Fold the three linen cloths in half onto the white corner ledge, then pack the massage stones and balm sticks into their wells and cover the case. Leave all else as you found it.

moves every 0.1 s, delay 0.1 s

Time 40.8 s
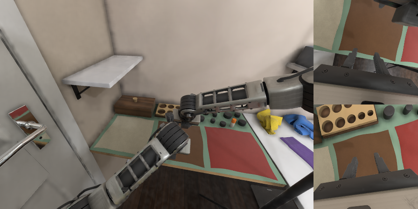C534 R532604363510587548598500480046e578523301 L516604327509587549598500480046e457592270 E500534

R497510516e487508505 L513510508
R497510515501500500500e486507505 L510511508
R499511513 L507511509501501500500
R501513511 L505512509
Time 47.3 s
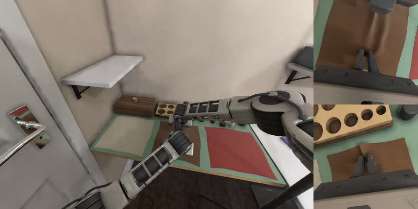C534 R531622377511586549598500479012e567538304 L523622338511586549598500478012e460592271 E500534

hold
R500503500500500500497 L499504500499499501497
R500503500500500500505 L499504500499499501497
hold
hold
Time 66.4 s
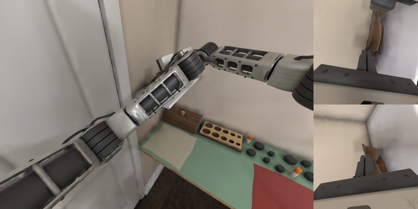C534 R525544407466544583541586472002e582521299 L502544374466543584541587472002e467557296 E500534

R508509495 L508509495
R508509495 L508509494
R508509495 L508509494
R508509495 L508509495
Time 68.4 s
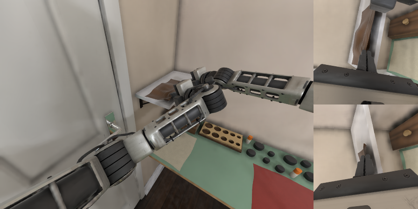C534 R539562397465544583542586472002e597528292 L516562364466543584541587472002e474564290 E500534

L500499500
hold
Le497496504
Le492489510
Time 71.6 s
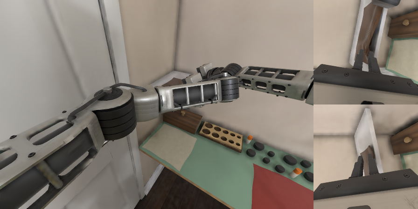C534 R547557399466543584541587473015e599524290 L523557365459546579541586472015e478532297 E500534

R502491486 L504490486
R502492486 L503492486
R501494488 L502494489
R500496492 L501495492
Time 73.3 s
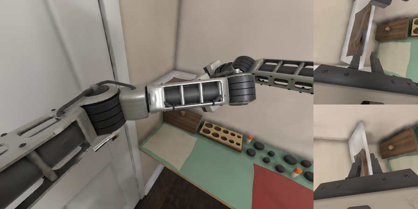C534 R557557391482555581556574462026e604518285 L531557352479557580556574463027e471534299 E500534

R511510497493500489504 L508510491493500489503
R509510496493500489500 L506510493494500490500
R510510496493500490500 L506510493494500490500
R509510497493500490500 L507511493493501490500
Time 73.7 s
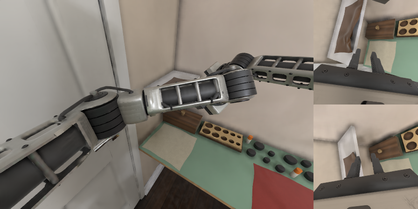C534 R562561390492566575567559455030e602517286 L534561349489567574567560456030e470538300 E500534

R508511497493500490504 L506512493493500490504
R508511497493500490500 L505511494493500490500
R507512497493500490500 L505511494493500490500
R506512498493500489500 L505512495493500490500
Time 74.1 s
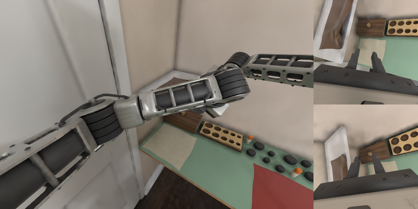C534 R565566388502574567575544450034e598516289 L537566346500575566575544450034e467543300 E500534

R505512499493500489503 L504513496493500489503e490511501
R504513499493500490500 L502513498493500489500
R503513498493500491500 L502512498493500490500
R502510498495500492500 L502510498495501492500
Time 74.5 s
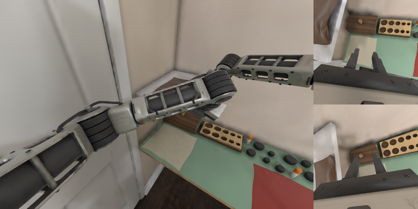C534 R567572388514579559580526446037e593516293 L538572344512581558581526447037e463549300 E500534

R502506499497500494500 L502507499496501494500
R501503500498500497500 L501504499
hold
hold
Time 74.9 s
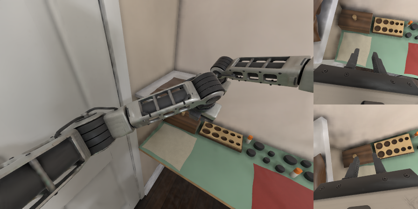C534 R568574387520581555582517445037e590516294 L539574344519582553582517445037e462551300 E500534

hold
Le503505498
Le508516493
R500500500 Le513524488
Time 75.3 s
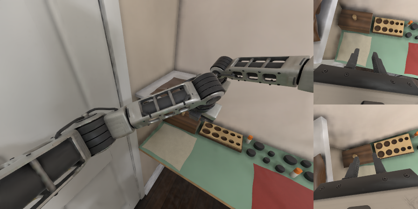C534 R568574387520581555582517445037e590516294 L539574344519582553582517445037e463554298 E500534

Le517525485
Le517524483
Le518521482
Le515515485
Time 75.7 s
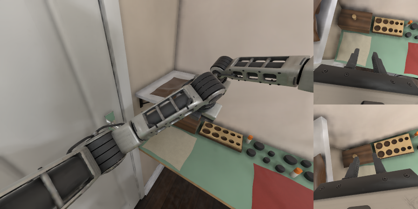C534 R568574387520581555582517445037e590516294 L539574344519583553582517445037e470564291 E500534

hold
hold
hold
R500502500 L500501500
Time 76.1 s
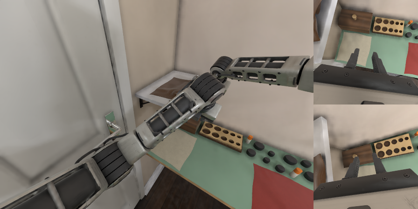C534 R568574387520581555582517445037e590516294 L539574344519582553582517445037e472566289 E500534

R500506500e498503500 L500505500e501506499
R500511500e498509500 L500511500e501512499
R500515500e499515500 L500516500e501517500
R500519500e500520500 L500520500e500520500
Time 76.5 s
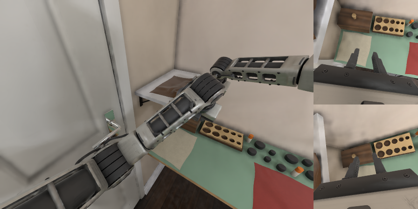C534 R568574387520581555582517445037e590515294 L539575344519582553582517445037e472566289 E500534

R500524500e500523501 L500524500e499523499
R501526500e500523501 L500525500e499523499
R501524500e500522500 L500524500e499522499
R500520500e500520500 L500520500e500520500
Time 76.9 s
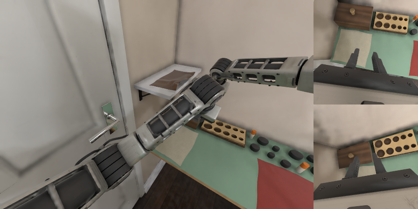C534 R568576387520581555582517445037e590516294 L539576344519582553582517445037e472567289 E500534

R500519500e499519500 L500519500e500519500
R500520500e499520500 L500520500e500520500
R500521500e500521500 L500521500e500521500
R500520500e500521500 L500520500e500520500
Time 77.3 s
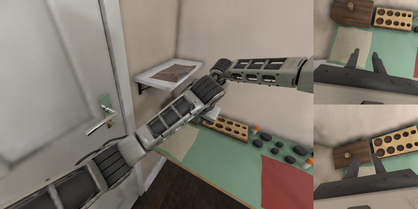C534 R568576387520581555582517445037e590515294 L539576344519582554582517445037e472566289 E500534

R500520500e500520500 L500520500e500520500
R500519500e500520500 L500519500e500519500
R500518500e500519500 L500518500e500519500
R500519500e500519500 L500519500e500519500
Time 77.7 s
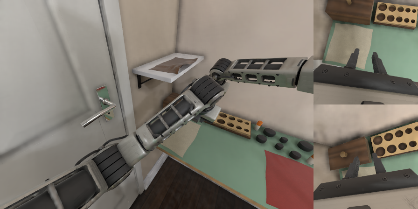C534 R568576387520581555582517445037e590515294 L539576344519582554582517445037e472566289 E500534

R500520500e499519500 L500520500e500519500
R500520500e499519500 L500520500e500519500
R500518500e500519500 L500518500e501519500
R500519500e500520500 L500519500e500520500
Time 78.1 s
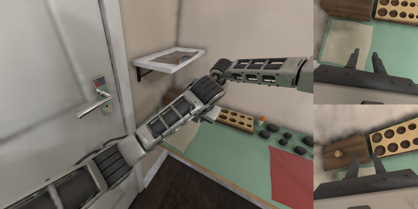C534 R568576387520581555582517445037e590515294 L539576344519582554582517445037e472566289 E500534

R500520500e500521500 L500520500e500520500
R500520500e500520500 L500520501e500520500
R500518500e500519500 L500518500e501519501
R500514500e500518499 L500514500e501517502
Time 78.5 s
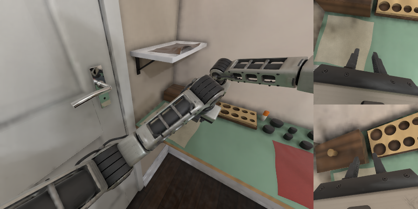C534 R568575387520581555582517445037e590516294 L539576344518582554582518445037e472567289 E500534

R500508500e500512500 L500508500e501511501
R500503500 L500503500
hold
hold
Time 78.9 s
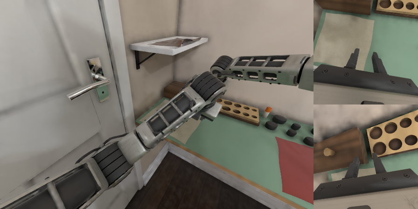C534 R568574387520581555582517445037e590515294 L539574344519582554582517445037e472566289 E500534

hold
hold
R497502497499500499500 L496503497499500499500
R493504494499501498500 L492505495499500498500e488506502
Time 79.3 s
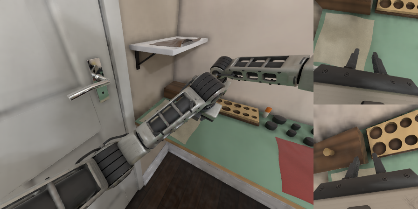C534 R568574387520581555582517445037e590515294 L538575343519583553582517445037e472567289 E500534

R487506492498501496500 L487507492498500497500e480507505
R484508491497500496500 L483508491497500496500e475508505
R482510491497499496500 L482510491497500496500e474509503
R482511493497500496500 L482510493497499496500e477511500
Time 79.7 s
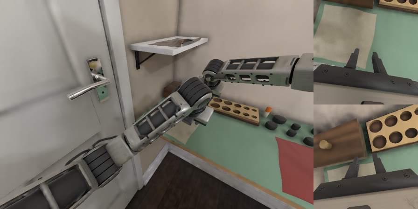C534 R560578383526582552583509444037e586515296 L531578339524583550583510444037e461571291 E500534

R480512497498500496500 L482511496497499496500
R481511500498500496500 L481511500497500497500
R481511503498500497500 L481512503498501498500
R481511505498500498500 L481511506498500498500
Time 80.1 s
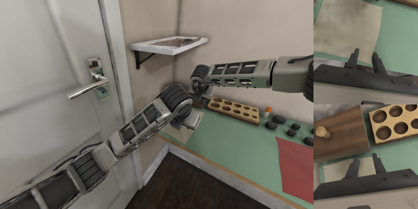C534 R553582383530582549583504444037e578517300 L523582339527584547583504444037e453576289 E500534

R482510507 L481511508498500498500
R482510507499501499500 L481510508499501498500
R482509508 L481509509
R482509508500501499500 L481508510500501499500
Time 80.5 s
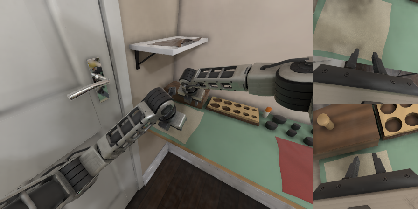C534 R544587386532582547582501443037e568522303 L514587343530584546582501443037e445579287 E500534

R484508509500501499500 L482508510
R484507510 L482508510499501500500
R487506508500501499500 L485506509
R491504506 L490504507500501500500
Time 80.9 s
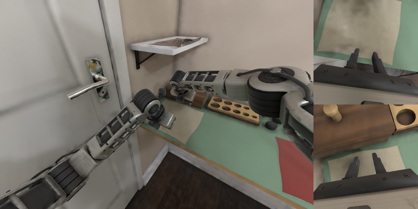C534 R538590390534582547581500442037e557527305 L508590347531584545582500443037e440580286 E500534

R495502503 L495502503
hold
L500500500
hold
hold
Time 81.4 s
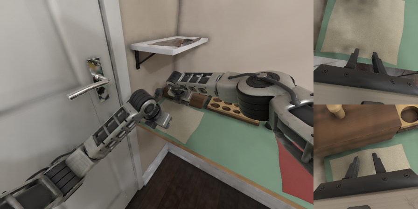C534 R537590391534582547581500442037e555528305 L506590348532584545581500442037e438580286 E500534

R501502501 L500502501
R501504502 L500504503
R500507504 L500507504
R500508505 L501508505
R500509505500500501500 L501508505
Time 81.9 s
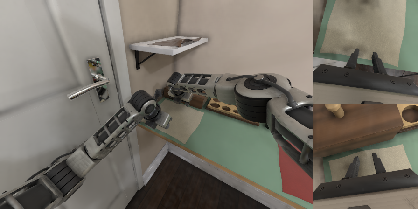C534 R537593392534582547581500442037e552531305 L507593350532584545581500442037e439580286 E500534

R500509505 L501508504500499500500
R501507505 L501507504
R501505503 L501505503
L500503501
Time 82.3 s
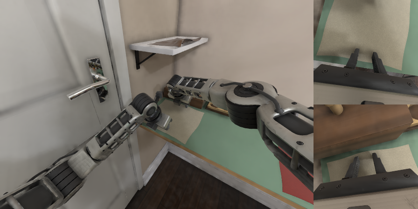C534 R537596394533582547581500442037e549535305 L507596351531584545582500443037e439581285 E500534

L500501500
hold
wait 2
L501502501
L501503502
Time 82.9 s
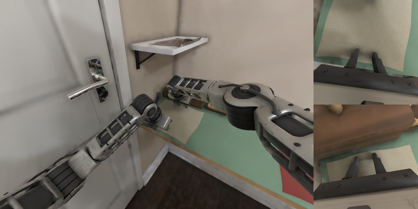C534 R537596394533582547581500442037e549535305 L507596351531584545582500443037e439581285 E500534

L502503502
L502504502
R500501501 L501504501
L500504500499500500500
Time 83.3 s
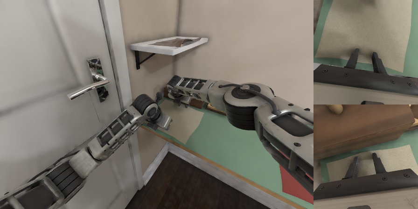C534 R537596394533582547581500442037e549535305 L507597352531584545582500443037e440581286 E500534

hold
L501504501
hold
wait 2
R501502501
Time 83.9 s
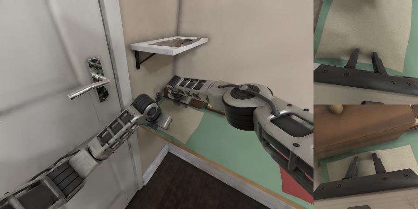C534 R537596394533582547581500442037e549535305 L507597352531584545582500443037e440581286 E500534

R501503502
R501504502
R501504502
R501505502
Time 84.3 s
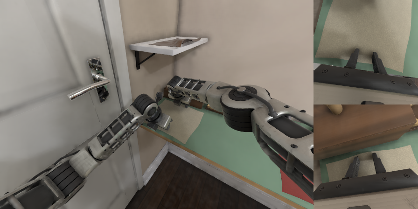C534 R538596395533582547581500442037e548536305 L507597352531584545582500443037e440581286 E500534

hold
R501504501
hold
hold
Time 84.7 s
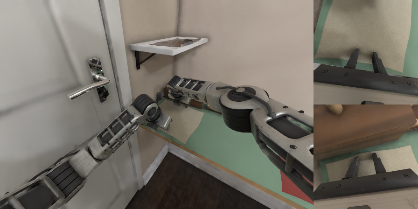C534 R538596395533582547581500442037e547536305 L507597352531584545582500443037e440581286 E500534

R501504501500499500494 L501504501500500500495
hold
L500505500
hold
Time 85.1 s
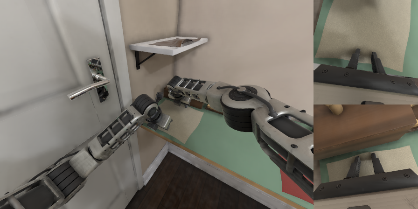C534 R538596395533582547582500442031e548536305 L508597352532583545582500443032e440581286 E500534

hold
R501504501499500500496 L500505500499500501495
hold
hold
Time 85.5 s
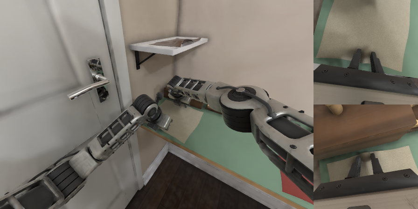C534 R538596395533582547582500442028e547536305 L508597352532583545582500442027e440581286 E500534

hold
R500504501500500500494 L499505501499500500495
hold
R501504500
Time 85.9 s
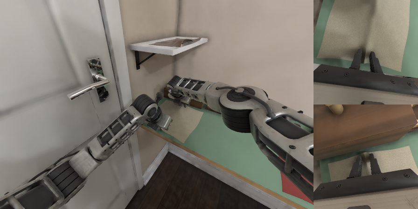C534 R538596395533582547582500442022e547536305 L508597352532583545582500442023e440581286 E500534

hold
R501504500500500500495 L499505500499500501494
hold
hold
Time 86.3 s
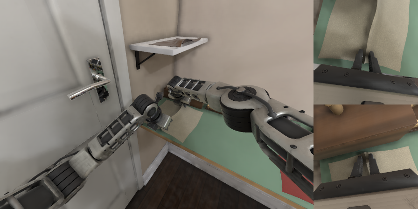C534 R538596395533582547582500442017e548536305 L508597352532583545582500442017e440581286 E500534

hold
R501504500499500500495 L500505500499499501496
hold
R500504500 L499505500499500500500
hold
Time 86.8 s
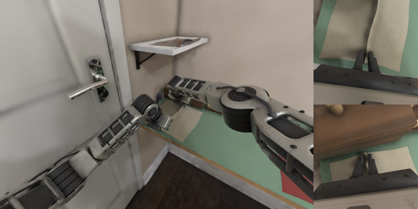C534 R538596395533582547582500442013e547536305 L508597352531583545582500443013e440581286 E500534

R500504500500500500496 L499505500499500501495
hold
hold
hold
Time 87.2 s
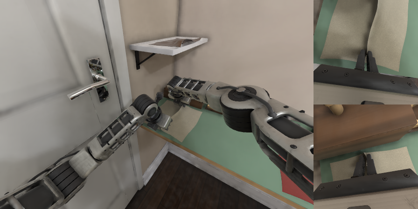C534 R538596395533581547582500442008e548536305 L508597352532583545582500442007e440581286 E500534

R501504500499500500497 L500505500499500500497
hold
R500504499499500500505 L500505500499500501505
hold
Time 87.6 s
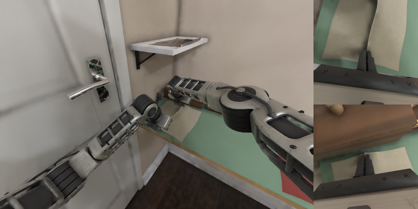C534 R538596395533582547582500442004e548536305 L508597352532583545582500442004e440581286 E500534

R500504500499500500495 L500505500499500500495
hold
hold
hold
